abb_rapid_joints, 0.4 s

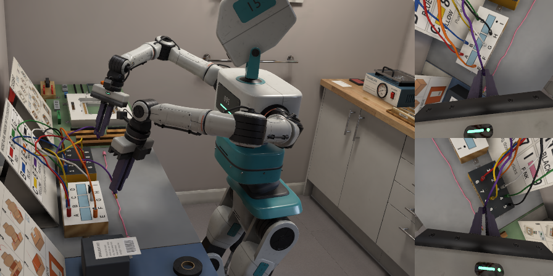R joints 113 47 -109 98 -83 71 -5, 547 -220 138, 28 10 -96, 79 -59 17, 10. L joints 115 42 -111 96 -81 69 -4, 552 192 139, 28 -11 -96, -81 -57 -17, 10. Torso joints 352. Base. Camera 768 1420 840, -34 -86 -39, -94 33 10
T_ROB_R: MoveAbsJ [113.4,47.0,-109.4,97.9,-82.9,71.1,-5.3], vmax, fine, tool0;
T_ROB_R: g_MoveTo 9.5;
T_ROB_L: MoveAbsJ [114.7,42.2,-111.5,96.3,-81.1,69.0,-4.3], vmax, fine, tool0;
T_ROB_L: g_MoveTo 9.5;
Set_torso [352.4];
Set_base [0.0,0.0,0.0];

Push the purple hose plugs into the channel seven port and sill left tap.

T_ROB_R: MoveAbsJ [106.3,50.0,-107.9,99.8,-89.5,52.9,5.3], vmax, fine, tool0;
T_ROB_R: g_MoveTo 0.0;
T_ROB_L: MoveAbsJ [108.4,47.5,-111.5,98.3,-86.5,50.2,4.0], vmax, fine, tool0;
T_ROB_L: g_MoveTo 0.0;
Set_base [-0.1,0.0,0.0];
